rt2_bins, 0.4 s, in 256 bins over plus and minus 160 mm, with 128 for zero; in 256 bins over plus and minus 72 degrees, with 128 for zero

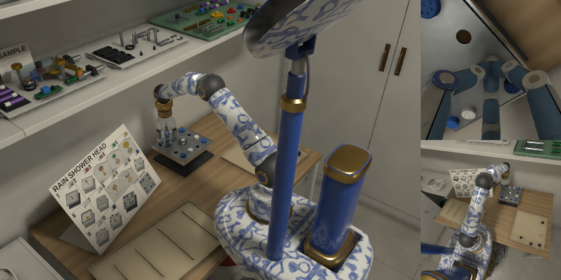R 632 -72 115, 0 0 -100, 95 32 0, 0, tips 0 -7 147, 7 4 148, -6 4 148. Base. Camera -408 829 1118, 53 -61 -59, -76 -65 -2

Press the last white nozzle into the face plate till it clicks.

0 127 128 117 128 128 128 255 128 129 128 127 128 128 129 128 128 128 128 128
